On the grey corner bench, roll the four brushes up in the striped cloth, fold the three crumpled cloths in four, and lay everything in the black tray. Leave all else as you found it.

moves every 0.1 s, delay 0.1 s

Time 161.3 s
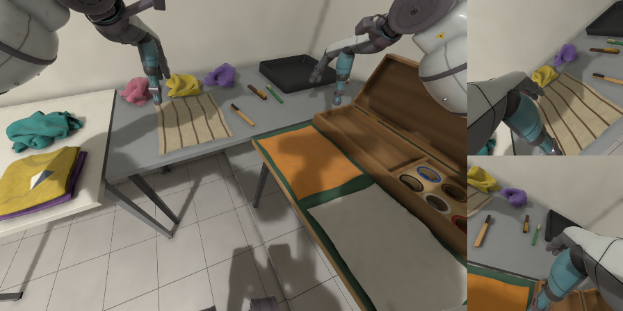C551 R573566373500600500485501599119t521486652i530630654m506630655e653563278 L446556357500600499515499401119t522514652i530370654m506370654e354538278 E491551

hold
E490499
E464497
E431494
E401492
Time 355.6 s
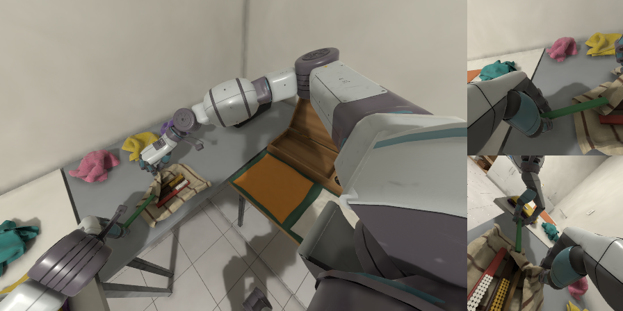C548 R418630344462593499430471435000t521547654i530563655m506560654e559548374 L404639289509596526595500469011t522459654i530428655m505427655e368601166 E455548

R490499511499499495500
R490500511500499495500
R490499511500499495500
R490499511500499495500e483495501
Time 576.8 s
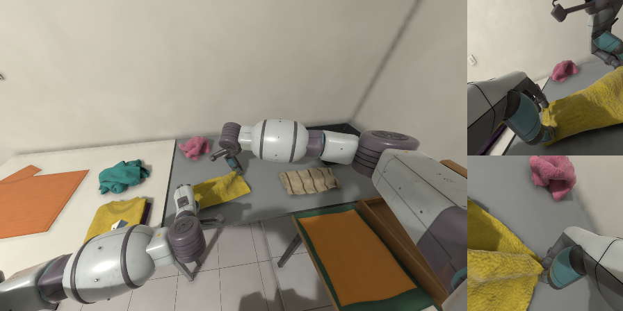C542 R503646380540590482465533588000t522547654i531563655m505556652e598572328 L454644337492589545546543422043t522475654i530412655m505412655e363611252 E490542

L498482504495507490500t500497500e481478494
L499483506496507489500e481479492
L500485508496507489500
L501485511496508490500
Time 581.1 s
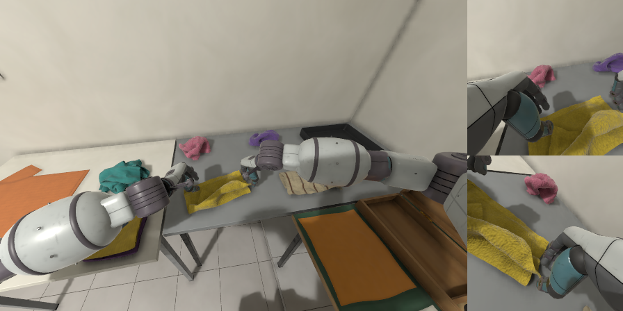C542 R517645364512599496456509590030t521532653i530584654m506582654e631573306 L458631348535590527534514407021t522460651i530420653m506418653e349593248 E490542

hold
hold
hold
hold
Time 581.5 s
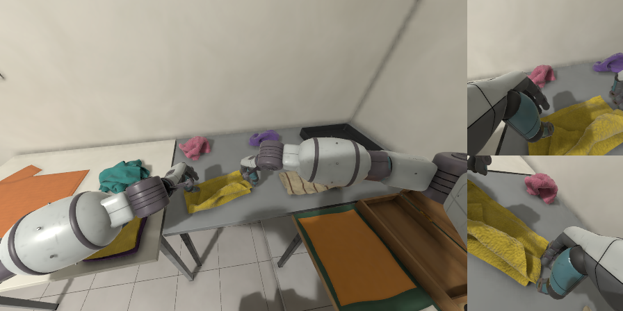C542 R517645364512599496456509590031t522532653i530583655m506584654e631573306 L458631348535590527534514407030t521467653i530417654m505417655e349593248 E490542

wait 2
R500497500500499501500 L499500501499502501500
R501492500500498502500 L498500502498504502500
R501485500501496504500 L496500503497507504500
R501479501502494505500 L495501504496510507500e494483506
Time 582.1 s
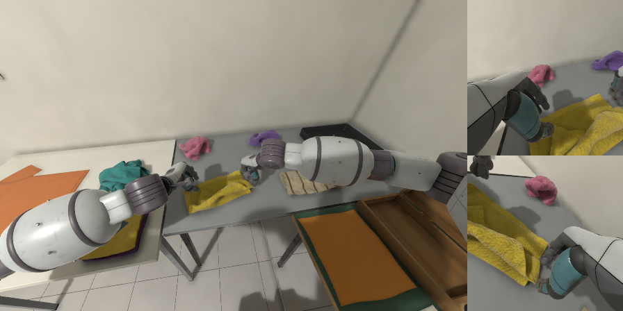C542 R518643364510599496454508589031t522532653i530583655m506584654e632572306 L457631349534591524530513405030t521467653i530417654m505417655e348592248 E490542

R501478501502493506500 L494501504496512508500e494480508
R501482502501492506500 L493501505495512508500
R500490503500491505500 L494502504496512508500
R499495505500489504500e506491496 L495501504497513508500
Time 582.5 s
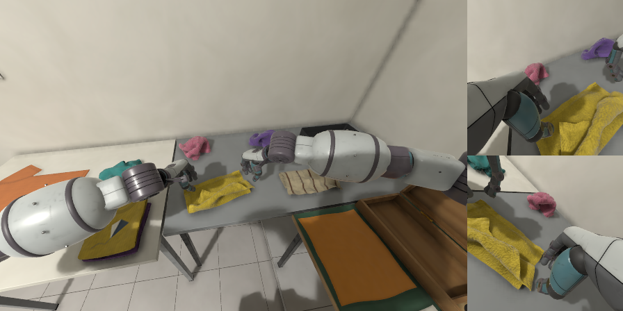C542 R517635365503600499444502583031t522532653i530583655m506584654e637568302 L454632350527596512512510401030t521467653i530417654m505417655e346585252 E490542

R496499505500486502500 L494503504498513507500
R493500508500485501500 L495503504498513507500
R490502510500485500500 L495505503498513507500
R487502512500485500500 L495503503499513508500
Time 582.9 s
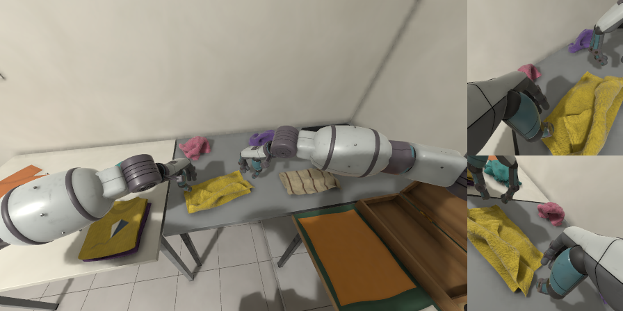C542 R515634368500600500429500570031t522532653i530583655m506584654e638566302 L452633352517598505492507401030t521467653i530417654m505417655e346580254 E490542

R484501513500485501500 L495505502499513508500
R482502514500485501500 L496504502499513507500
R482503515500485500500 L497505502499512507500
R483504514500487500500e481499517 L497505502499510506500
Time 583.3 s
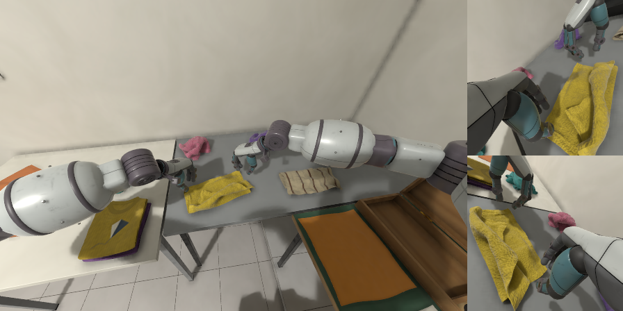C542 R507636374500600500413500550031t522532653i530583655m506584654e630566310 L449635352505600501470503405030t521467653i530417654m505417655e346576257 E490542

R486503512500490500500 L498504501499508505500
R489503509500493500500 L498503501499506503500
R493502505500496500500 L499501500499504502500
L499500500
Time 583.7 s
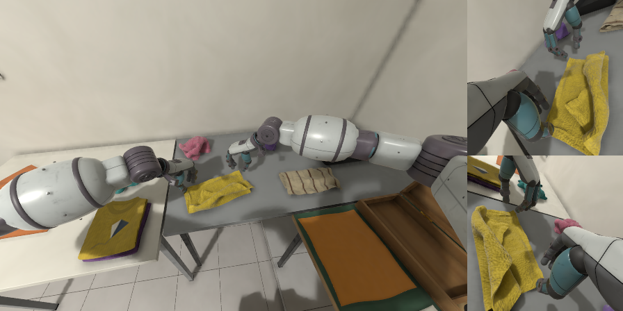C542 R502637378500600499408500540031t522532653i530583655m506584654e624566314 L448637353500600500461500408030t521467653i530417654m505417655e346574258 E490542

hold
hold
hold
R501504502500499500500 L498503501
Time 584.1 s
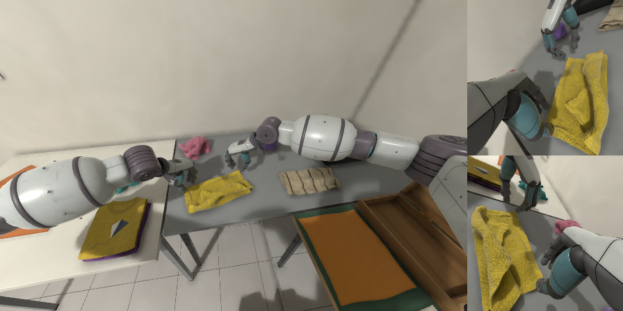C542 R502637379500600500408500540031t522532653i530583655m506584654e624566315 L448637353500600499461499408030t521467653i530417654m505417655e346574259 E490542

R502508503 L496507503e499499500
R503512503500499500500 L495512504500499500500e500501500
R503515503500498500500 L495514504501498500500
R502516503500498500500 L496516503501498500500
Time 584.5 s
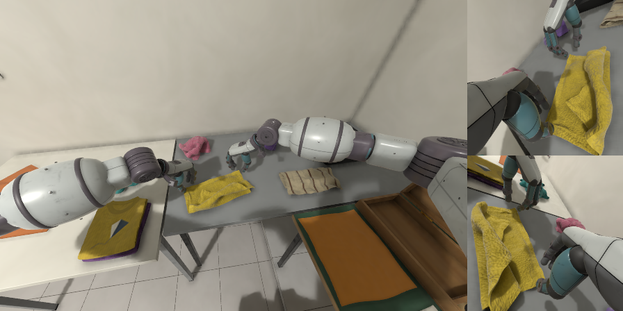C542 R503640379500600500408500538031t522532653i530583655m506584654e624568314 L446640354500600500462500408030t521467653i530417654m505417655e346574258 E490542

R501517502500498500500 L497517502500498500500
R500514501 L499515501
R500513500 L500513500
R500510500 L500510500
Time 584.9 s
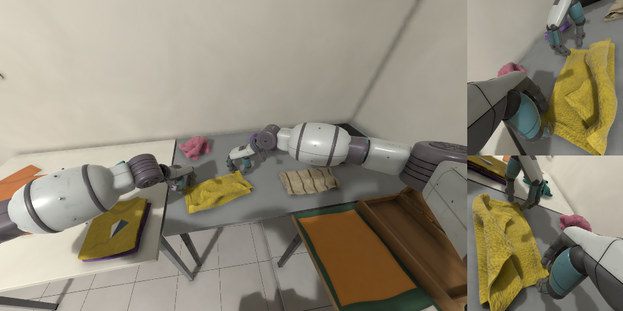C542 R504647380500600500407500536031t522532653i530583655m506584654e623571314 L446647354500600500464500407030t521467653i530417654m505417655e347577258 E490542

R500507500 L500507500
hold
L500501500
hold
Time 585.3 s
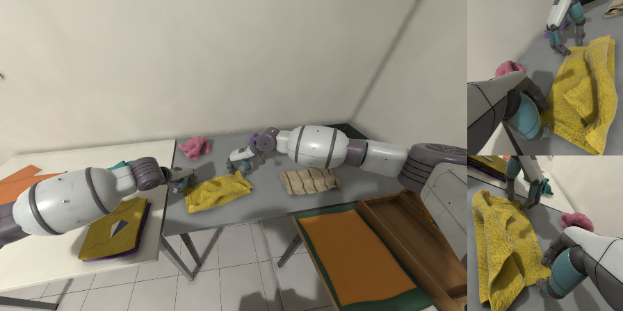C542 R504649380500600500407500536031t522532653i530583655m506584654e622572314 L445649354500600500464500407030t521467653i530417654m505417655e347579257 E490542

hold
R498501499 L500501500
R494502499 L500502500
R493503499 L500502500
L500502500
R499502500 L500503500
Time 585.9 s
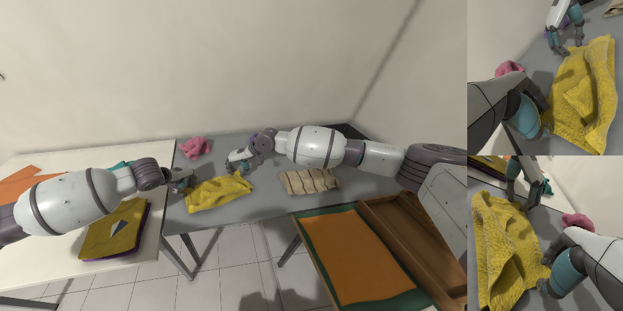C542 R502650380500600500407500536031t522532653i530583654m506584654e621573315 L445650354500600500464500407030t521467653i530417654m505417655e347579257 E490542

R500503500t500504500i500498500m500499500 L500503500
Rt500507499i500496499m500498499 L500503500
Rt500507499i500495499m500497500
R500502500500500500500t500504499
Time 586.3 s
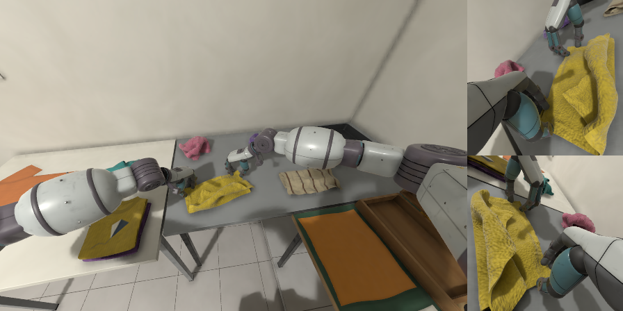C542 R502650380500600500407500536026t522535653i530581654m506583654e621573315 L445650355500600500464500407030t521467653i530417654m505417655e347580258 E490542

Rt500501500i500499500
Rt500499501
Rt500498501i500501501 Li500499501
Rt501506498i500496499m500497499 Lt500495500i500502501m500504500
R500502500t502519495i500488497m500493498 Lt500494500i500504500m500505500
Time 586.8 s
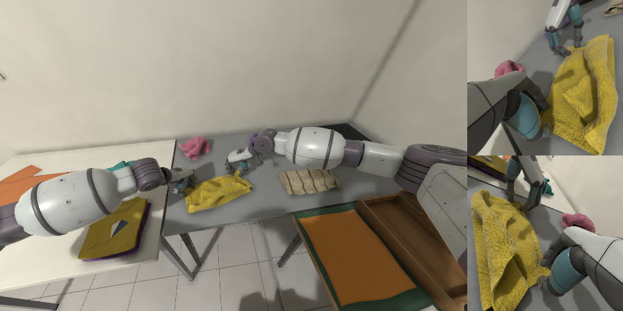C542 R502651380500600500407500536021t522538653i529578654m506580654e621573315 L445650355500600500464500407030t521467653i530417655m505417655e347580258 E490542

Rt503529489i500481493m501489496 Lt500494500i500506500m500505500
R500502501t502524490i500484494m501491497 Lt500495500i500507500m500505500
Rt502516493i500488496m500493498 Lt500495500i500506500m500505500
Ri499487495 L500503499t500495500i500508500m500505500
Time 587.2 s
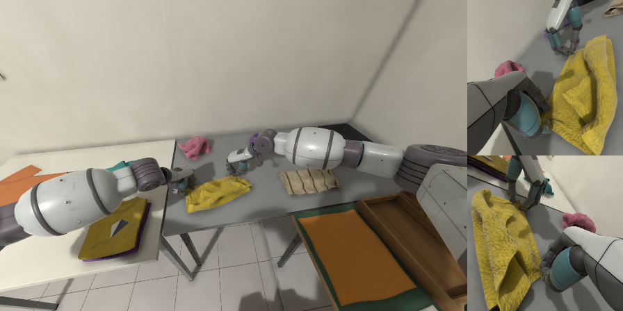C542 R502651380500600500407500536000t522556647i530568651m507570651e621574315 L446650355500600500464500407017t521461654i530423655m505424655e347580258 E490542

R500502500t503515494i499485495m500496499 Lt500494500i500508499m500506500
Rt503516493i499484494m500495499 Lt500494500i500509499m500506500
Rt503517493 L499503500t500494500i500509499m500506500
R501503501t503518492i500483493m500495499 Lt500494500i500503499m500506500
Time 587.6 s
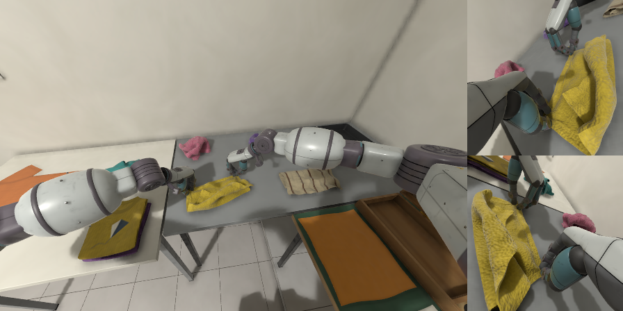C542 R501651380500600500407500536000t522556648i529568652m506566651e621574315 L446650355500600500463500407003t521453654i530430656m505431655e347580258 E490542

Rt503519491i500482493 Lt500494500m500506500
Rm501495498 Lt500493499m500507499
Rm501495498 Lt501492497i499508498m501503498
R501503500t503520491i498482492 Lt502480492i499517495m501506496
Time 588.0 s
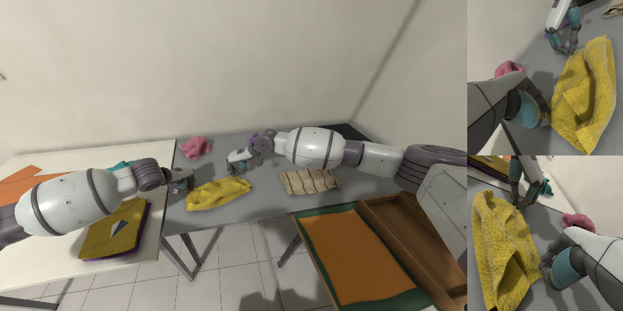C542 R501651380499600500407499536000t522557648i531567653m506566651e621574315 L446650355500600500463500407000t521448654i530430655m505437655e347580258 E490542

Rm500495498 L499503500t504471486i499524490m501510494
Rm500494498 Lt504469485i499525489
R501502500t503521490i497481492 Lm501509495
hold
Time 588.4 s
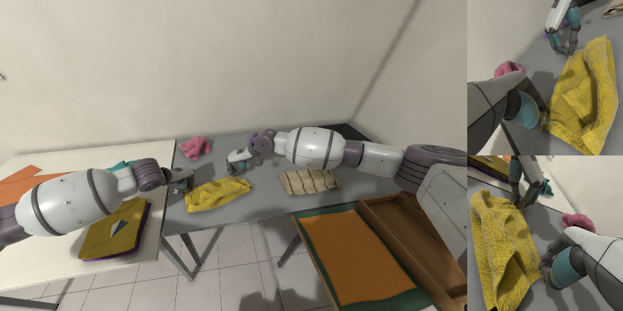C542 R501651380499600500407499536000t522557649i531567653m506565652e621574315 L446650355500600500463500407000t520443652i527432655m505439653e347580258 E490542

R501503501m500494497
Rt504522490i500480491 Li501526488
Rm500494497 L499504499
hold
Ri501479491 L499503499
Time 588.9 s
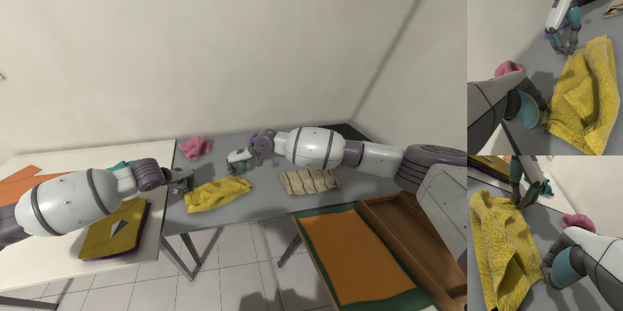C542 R501651380499600500407500536000t520556649i528568653m506564652e621574315 L446650355500600500463501407000t521442652i530433655m506439653e347580258 E490542

hold
hold
Rt505523489
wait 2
R502496500 L500497500
R502488500500501499500m501493497 L500489500
R502478500500502499500 L501479502500502501500
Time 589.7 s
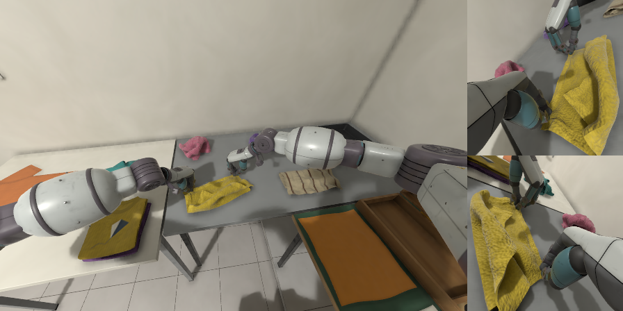C542 R502649380500600500407500536000t520557649i528568654m506564652e621573315 L446649354500600500464500407000t521442652i531433655m506439653e347580257 E490542

R502471499500502500500 L502472502
R502468499501503500500 L502469503500502500500
R503468500e507485499 L503469504500502499500e498484506
R504470501500502501500e507485499 L503470506500503499500
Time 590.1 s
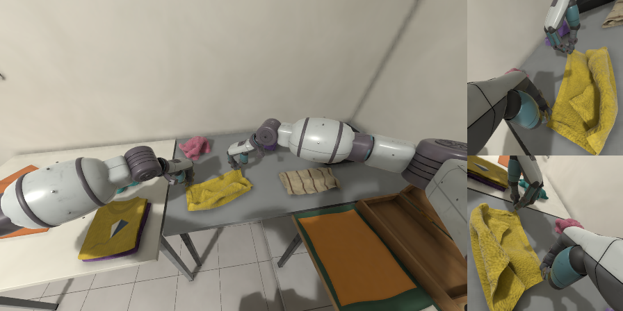C542 R502637379500600501408500540000t520556649i528568654m507564652e624569314 L446637356500600501461500408000t521442652i531433655m506439653e346576259 E490542

R506470503500503502500e508486497 L504471508501503500500
R508472504500503502500 L506472510502503500500t501495498i499509497m500500499
R509471506501503502500 L507471511502502499500
R510473506 L507473512501502499500t501494497i499510496
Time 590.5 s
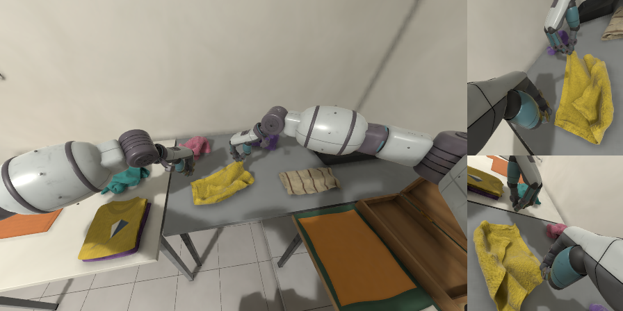C542 R505625381498600501410497543000t520557649i528568654m507563652e627563313 L449625359501600503457503410000t521444652i531432656m506438653e346570262 E490542

R510471507501502501500 L508472515501503499500t501492496i499511496
R511472508501503502500 L508472516502503499500t501493497i499509497m500501500
R511473508500503502500e508488495 L508473515502503499500t501494497i499508497
R511473508500503502500e507487496 L508472515502503499500t500501500i500503499m499498501
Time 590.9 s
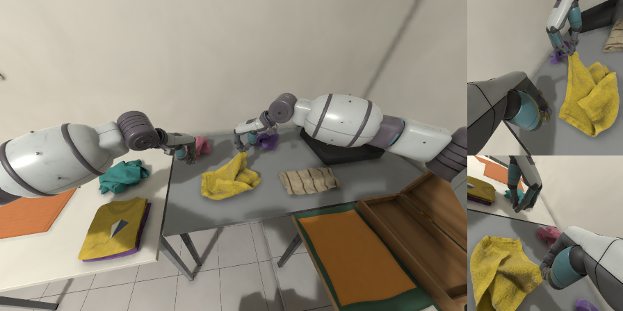C542 R510613384495600503412494547000t520557649i528568654m507563652e631559311 L452613365502600505454505412000t521445652i531433655m506438653e349566267 E490542

R510471508501503501500 L507472515502502499500t500502500i500502499
R509473507501502501500 L506472514501502499500t499502500
R508471508501502502500 L506472514502503499500e506487512
R508472508501503502500t505523489i501478491m500494497 L505471514502503499500e505486511
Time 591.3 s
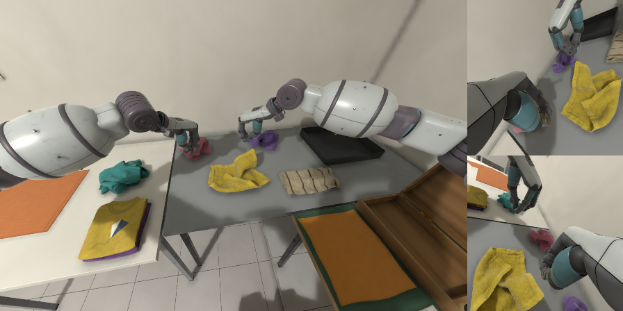C542 R513601387493600504413492549000t520557649i528568654m507563652e633555309 L455601372504600507450508414000t520448652i531434655m505437654e351562272 E490542

R507473508501503502500 L505473513502502499500e504488509
R503483505 L503482508e503494506
R501493502t505524489i500478490 L501494503t501499500m501500501
Lm501500500
